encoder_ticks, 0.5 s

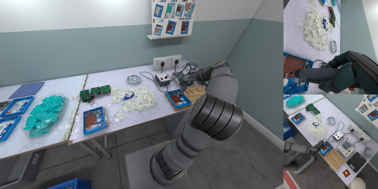R joints 79 9 26 93 42 70 -125, 401 -282 179, 36 -29 -89, 64 77 1, 30, tips 13 15 105, 21 58 106, 6 58 105. Torso joints 339. Base. Head -17 45. Camera 17 134 573, 68 -21 -71, -29 -96 0
2948,2148,2342,3101,2530,2842,622,30,13,15,105,21,58,106,6,58,105,339,0,0,2048,1853,2561

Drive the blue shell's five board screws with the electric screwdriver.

2947,2149,2343,3103,2530,2838,621,16,14,36,100,19,49,103,5,48,102,339,0,0,2048,1853,2561
